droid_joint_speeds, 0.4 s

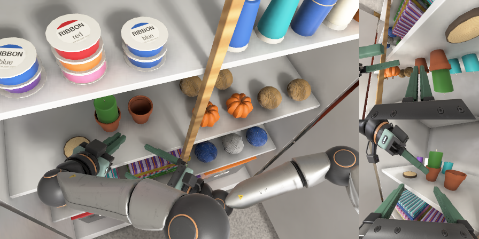R joints 79 7 -114 90 -23 -48 -65, 540 154 893, 76 64 -14, 65 -76 1, 80. L joints 111 -22 131 89 122 81 59, 606 188 926, 57 -60 -57, 73 69 0, 4. Torso joints 283. Camera 284 214 1578, 44 -26 -86, -35 -93 11

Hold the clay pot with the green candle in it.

[0.00, 0.00, 0.00, 0.00, 0.00, 0.00, 0.00, 0.00, -0.06, 0.14, -0.05, -0.16, -0.08, 0.07, -0.01, 0.50, 0.000]
